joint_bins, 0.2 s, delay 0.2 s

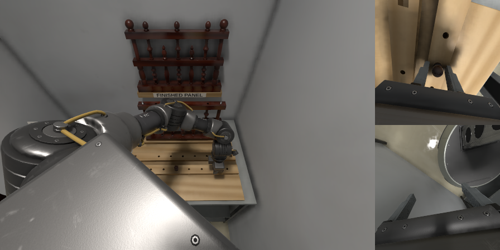R joints -33 28 -38 78 2 -35 46, 9 -299 622, 1 2 -100, 1 100 2, 110. L joints 57 18 -92 73 -67 -26 90, 479 157 824, 0 1 -100, -77 -64 0, 38. Torso joints 917. Base. Head 39 50. Camera 110 48 1608, 50 41 -77, 63 -78 0

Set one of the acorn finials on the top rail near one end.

128 128 128 128 128 128 128 255 128 128 128 129 127 128 129 6 128 128 128 128 128 128
